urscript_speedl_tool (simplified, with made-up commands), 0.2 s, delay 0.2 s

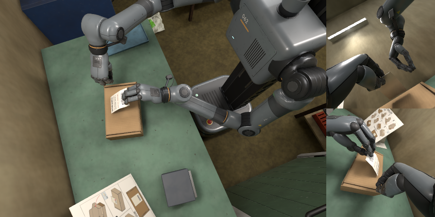R -232 712 351, 2 100 8, -21 9 -97, 0, tips 17 42 123, 24 54 125, 6 51 124, -13 51 121. L -153 693 265, -89 43 -11, 43 90 6, 0, tips 17 -40 123, 24 -52 125, 6 -53 125, -13 -49 120. Base. Camera 1657, -1 96 29, 100 1 0

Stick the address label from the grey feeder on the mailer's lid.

right: speedl(in_tool([0.000, 0.000, 0.000, 0.00, 0.00, 0.00]), a=5)
right: rq_move(255)
right: set_thumb([0.000, 0.000, 0.000])
right: set_index([0.000, 0.000, 0.000])
right: set_middle([0.000, 0.000, 0.000])
right: set_ring([0.000, 0.000, 0.000])
left: speedl(in_tool([-0.001, -0.018, 0.063, 0.00, 0.00, 0.00]), a=5)
left: rq_move(254)
left: set_thumb([0.000, 0.000, 0.000])
left: set_index([0.000, 0.000, 0.000])
left: set_middle([0.000, 0.000, 0.000])
left: set_ring([0.000, 0.000, 0.000])
set_base([0.000, 0.000, 0.00])
